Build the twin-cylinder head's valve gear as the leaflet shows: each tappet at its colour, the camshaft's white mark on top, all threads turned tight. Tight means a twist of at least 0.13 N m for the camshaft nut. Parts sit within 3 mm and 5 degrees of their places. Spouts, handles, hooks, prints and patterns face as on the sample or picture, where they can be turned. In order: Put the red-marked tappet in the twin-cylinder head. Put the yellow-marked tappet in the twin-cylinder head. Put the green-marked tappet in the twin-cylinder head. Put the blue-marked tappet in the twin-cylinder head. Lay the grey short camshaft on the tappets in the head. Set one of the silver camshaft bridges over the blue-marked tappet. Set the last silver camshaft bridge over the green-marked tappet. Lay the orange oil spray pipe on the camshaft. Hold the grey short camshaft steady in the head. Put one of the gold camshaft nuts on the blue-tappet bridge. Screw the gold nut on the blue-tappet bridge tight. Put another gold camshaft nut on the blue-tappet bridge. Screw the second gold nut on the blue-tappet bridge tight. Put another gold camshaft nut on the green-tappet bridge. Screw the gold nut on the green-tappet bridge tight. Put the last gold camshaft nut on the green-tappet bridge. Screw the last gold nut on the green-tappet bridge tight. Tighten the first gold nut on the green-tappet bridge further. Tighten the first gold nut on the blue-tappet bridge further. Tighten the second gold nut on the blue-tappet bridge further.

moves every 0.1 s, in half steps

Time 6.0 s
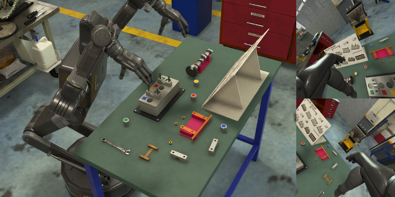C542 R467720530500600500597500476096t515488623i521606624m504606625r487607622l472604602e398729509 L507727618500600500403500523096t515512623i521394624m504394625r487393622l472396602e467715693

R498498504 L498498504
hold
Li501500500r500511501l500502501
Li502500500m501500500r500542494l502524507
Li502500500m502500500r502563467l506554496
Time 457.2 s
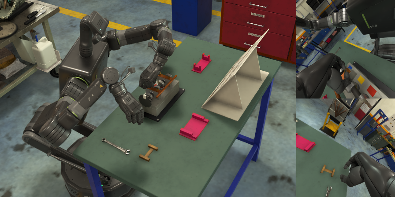C542 R463767519500600500573500432010t515529625i515565626m506544574r490540566l479539559e385752496 L475786594500600499581500559001t521464606i518441609m507455563r490457556l478458551e492757680

L495498506500504500500t500501500i500499500r500501500
Lt500501500r500501500
L498498504500502500500t501502500i500498500
L500498502500502500500t501503501i500498500
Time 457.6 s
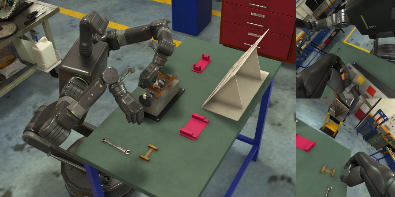C542 R463766519500600500573500432010t515529625i515565626m506544574r490540566l479539559e385752496 L475786594500600500582500557003t521465606i518439609m507455563r490458556l478458551e492757679

Lt500506501i499494499m500501502r500500502l500501501
L500500502500502500500t498506500m500501506r500501504l500500503
Lt497504499i500497499m500502507l500501504
L498498502t497502499m500501507r500501506
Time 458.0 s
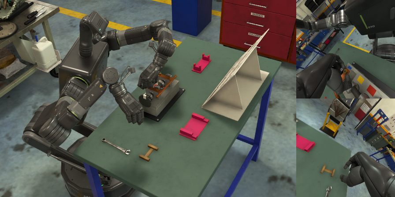C542 R463767519500600500573500432010t515529625i515565626m506544574r490540566l479539559e385752496 L475786594500600500583501556011t519471606i517434608m507457569r490459560l478459555e492758679

Lm499500506l501503504
Lr500500504l501502503
L498498504500496500500r500500502l501501503
L500498504500478500500r500500502
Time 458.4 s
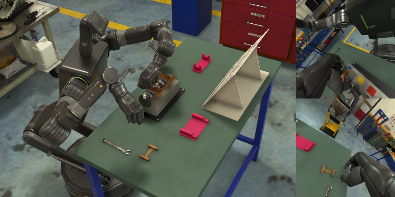C542 R463767519500600500573500432010t515529625i515565626m506544574r490540566l479539559e385752496 L475786594499600500581500558011t518472606i518434608m506457574r490460565l479461558e492758679

L500496504500454498500
L500496504500430498500l500500501e491464557
L500498504500416500500
L500498504498410500500
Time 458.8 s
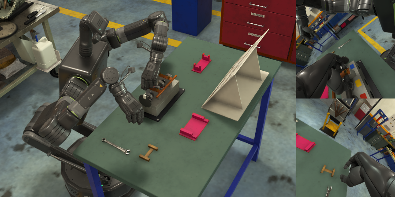C542 R463766519500600500573500432010t515529625i515565626m506544574r490540566l479539559e385752496 L475786594500600501541499591012t518472606i518434608m506457574r490460566l479461559e490751690

L498498504498410500500e470432548
L498496504500410500500
L497498506500412500500
L497498506498422500500e452418496
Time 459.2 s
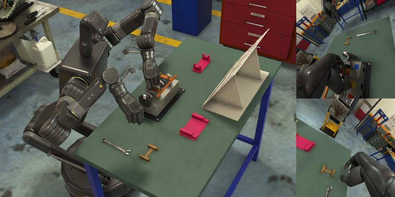C542 R463767519500600500573500432010t515529625i515565626m506544574r490540566l479539559e385752496 L475786595501600500479500598012t518472606i518434608m506457574r490460566l479461559e482735697

L498498504498438502500
L500496502500464502500
L500498502500486500500
hold
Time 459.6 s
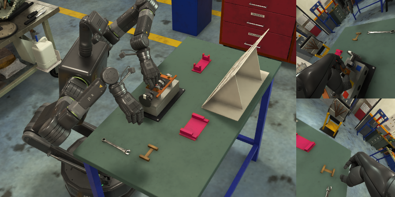C542 R463767519500600500573500432010t515529625i515565626m506544574r490540566l479539559e386752496 L475786595500600500457500590012t518472606i518434608m506457574r490460566l479461559e477727695

hold
Lt500497500i500503500
Lt500495500i500505500
hold
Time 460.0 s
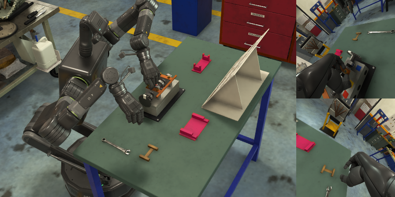C542 R463767519500600500573500432010t515529625i515565626m506544574r490540566l479539559e385752496 L475786595500600500457500590007t518468606i518437608m506457574r490460566l479461559e477727695

Li501505500
Li501505500m500500501
Lt500499500i501505500
Lt500498500i500503500
Lt500497500i500500499
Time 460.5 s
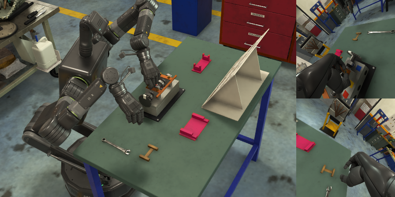C542 R463767519500600500573500432010t515529625i515565626m506544574r490540566l479539559e385752496 L475786595500600500457500590001t518465606i519441608m506457574r490460566l479461559e477727695

Lt499500500i500501499
Lt501493496i502509495m500500498r500500499l500499499
Lt502485491i503517490m500500497r500500497l501500497
Lt503479487i504522485
Lt503480487m500500497r500500497l501499497
Lt503479486i504522484m500500497r500500497l501499497
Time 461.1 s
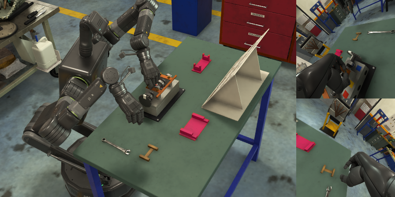C542 R463767519500600500573500432010t515529625i515565626m506544574r490540566l479539559e385752496 L475786595500600500457500590000t518464606i519442608m506457571r490460563l479461556e477727695

Lm501500497
Lm501500497r500500497l500500498
Lm500500497r500500497l500500498
L498498504500504500500
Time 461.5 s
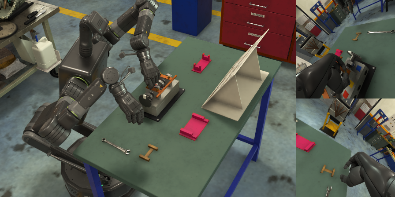C542 R463767519500600500573500432010t515529625i515565626m506544574r490540566l479539559e385752496 L475786595500600500457500590000t517464606i519442608m507457567r491460559l479460553e477727695

L498498502500520500500m500500497r499499498l500499498
L498498502500536500500
L498498502500546500500
L498500502500546500500i505523483m500499498r500499499l500499499e526544502
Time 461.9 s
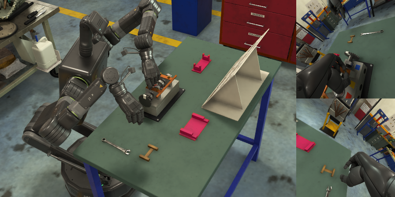C542 R463767519500600500573500432010t515529625i515565626m506544574r490540566l479539559e386752496 L475786595500600500478500598000t519464606i518442609m507457564r490459557l479459552e481733697

L498500502498530500500
hold
Lm500499500r500499499
hold
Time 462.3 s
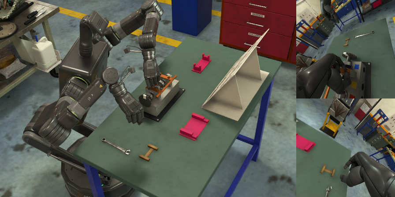C542 R463767519500600500573500432010t515529625i515565626m506544574r490540566l479539559e385752496 L476786595500600499491501600001t521464606i518441609m507455563r490458556l478458551e483737697

L496500504502506500500
L496500502502532500500
L496500502500554500500
L494500501498544502500
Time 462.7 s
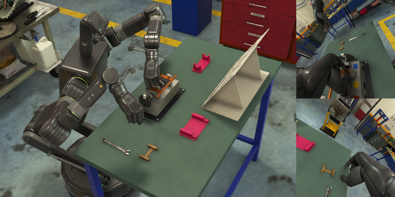C542 R463767519500600500573500432010t515529625i515565626m506544574r490540566l479539559e385752496 L476786594500600499515501599001t521464606i518441609m507455563r490458556l478458551e486743696

hold
hold
hold
L492500503502502500500t499489493i503513492
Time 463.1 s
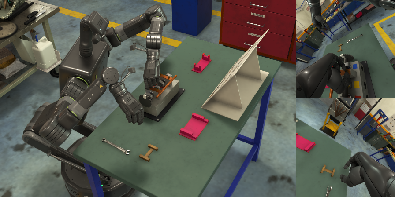C542 R463767519500600500573500432010t515529625i515565626m506544574r490540566l479539559e385752496 L476786594500600499518501598001t521464606i518441609m507455563r490458556l478458551e487745695

L494500503502504500500t501500500i500501500
Lt500501500i499499500
L496500504500502498500t501502500i497498500
L498500504500504500500t501502500i499498499
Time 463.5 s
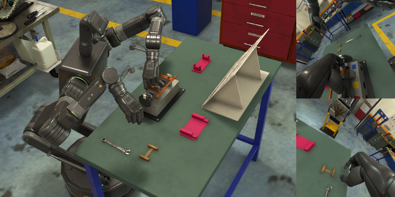C542 R463766519500600500573500432010t515529625i515565626m506544574r490540566l479539559e385752496 L475786594500600500521500598004t521466606i518439609m507455563r490458556l478458551e487745695

L500500502500504500500t501503501i500498500e500500496
Lt499507502i499493499m500501504r500500503l500501503e498494498
L500498502500502500500t497505501i499494499m500500506r500501504
Lt497503500i500497499m500500506r500503504l501502506
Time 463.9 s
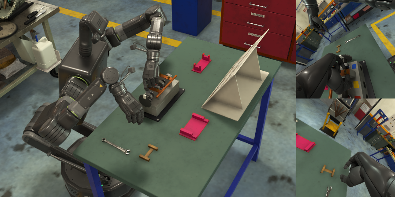C542 R463766519500600500573500432010t515529625i515565626m506544574r490540566l479539559e385752496 L475786594500600500523500597012t519472608i517433608m507455568r490458559l478459553e487745695

Lt498501499m500500506r500501505
Lm500501505r500501504l500500503
Lt499500499m500501504r500499503l500500502
L498494502t499502500i499498500r500500502l500500502
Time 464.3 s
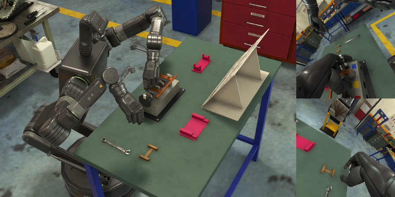C542 R463767519500600500573500432010t515529625i515565626m506544574r490540566l479539559e385752496 L475786594500600500523500597012t518472606i518434608m507456574r490460564l479460558e487745695

L498486502t499508501i499492500r500500502
L499474506t498510500i499490499
L510460519500496500500r500500501
L525450536500490500500t499504499
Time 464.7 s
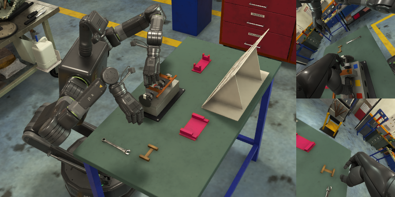C542 R463767519500600501573500432010t515529625i515565626m506544574r490540566l479539559e385752496 L477780596500600500521500598026t516482607i517424607m507456574r490460566l479460559e486744696

L541448558500484498500
L552456573500478500500e481490563
L558460577500476500500e478494566
L559462579500476500500e479500562
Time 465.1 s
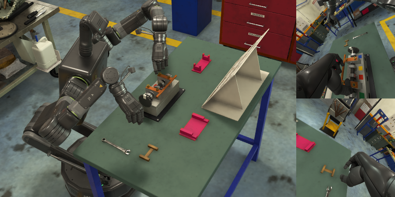C542 R463767519500600500573500432010t515529625i515565626m506544574r490540566l479539559e385752496 L488771611500600500505500600027t516482606i517423607m507456574r490460566l479460559e482742708

L559462579500478500500e477500558
L559464579500478500500e478500550
L559464579500476498500e478502546
L558466577500476498500e478500540
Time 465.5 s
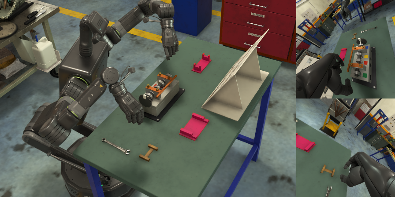C542 R463767519500600500573500432010t515529625i515565626m506544574r490540566l479539559e385753496 L501764628500600499488501599027t516482606i517423607m507456574r490460566l479460559e477743720

L556466575500478500500e481502534
L552468571502480500500e484500527
L543474558502484500500e486498519
L532478545500488500500
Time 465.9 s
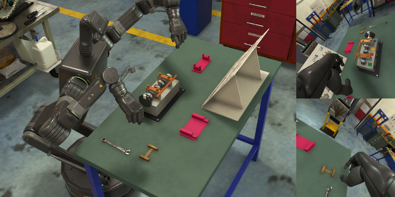C542 R463767519500600500573500432010t515529625i515565626m506544574r490540566l479539559e385752496 L511758641500600500475500597027t516482606i517423607m507456574r490460566l479460559e474743726

L521484530500492500500
L512490519500494498500
hold
L500498504
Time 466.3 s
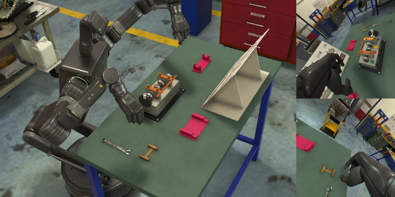C542 R463766519500600500573500432010t515529625i515565626m506544574r490540566l479539559e385752496 L514756645500600499471501596027t516482606i517423607m507456574r490460566l479460559e473743728

hold
hold
hold
hold
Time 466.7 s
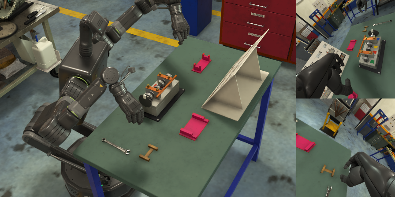C542 R463766519500600500573500432010t515529625i515565626m506544574r490540566l479539559e385752496 L514756645500600500471500596027t516482606i517423607m507456574r490460566l479460559e473743728

L498498500
hold
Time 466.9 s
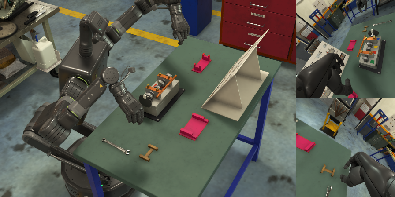C542 R463766519500600500573500432010t515529625i515565626m506544574r490540566l479539559e385752496 L514756645500600500471500596027t516482606i517423607m507456574r490460566l479460559e473743728

hold
hold
hold
hold
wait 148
done
